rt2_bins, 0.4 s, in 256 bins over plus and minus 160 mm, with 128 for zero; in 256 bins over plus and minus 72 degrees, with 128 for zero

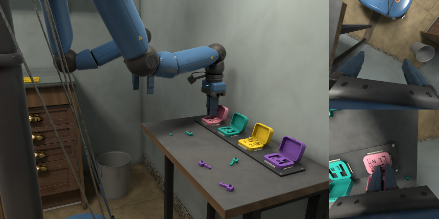R 560 -144 42, 0 0 -100, 15 99 0, 11. L 400 136 95, 0 0 -100, -19 98 0, 94. Base. Camera -99 -914 358, 48 83 -29, 87 -50 1

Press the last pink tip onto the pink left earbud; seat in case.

0 128 128 123 128 128 127 199 128 128 128 128 128 128 0 128 128 128
